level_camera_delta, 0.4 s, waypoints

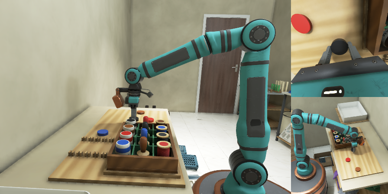R -53 304 900, 0 100 0, -3 0 -100, 51. Camera 366, 1 21 98, 100 -3 0

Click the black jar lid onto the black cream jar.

R498428433500500500489
